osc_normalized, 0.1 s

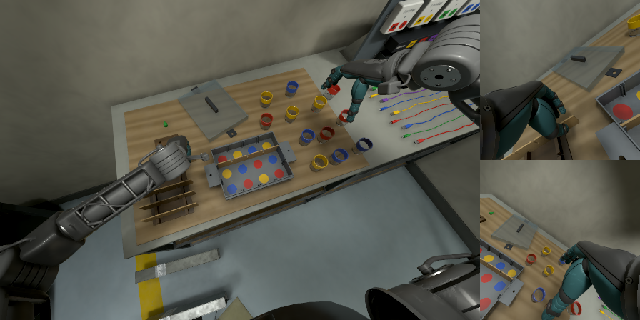R 445 -375 326, 0 1 -100, 100 0 0, 96, tips 15 -12 123, 21 106 124, 4 106 125, -13 107 122. L 545 66 98, 1 0 -100, -100 1 -1, 20, tips 15 -29 124, 24 -64 126, 6 -64 126, -10 -40 66. Base. Camera 216 -20 698, 38 -14 -91, -34 -94 0

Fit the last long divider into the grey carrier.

[0.000, 0.000, 0.000, 0.000, 0.000, 0.000, -1.00, 0.000, 0.000, 0.000, 0.000, 0.000, 0.000, 0.000, 0.000, 0.000, 0.000, 0.000, 0.000, 0.031, 0.139, 0.000, 0.005, 0.010, -0.007, 0.59, 0.000, 0.000, 0.000, 0.000, 0.000, 0.000, 0.000, 0.000, 0.000, 0.000, 0.000, 0.000, 0.000, 0.000, 0.000]
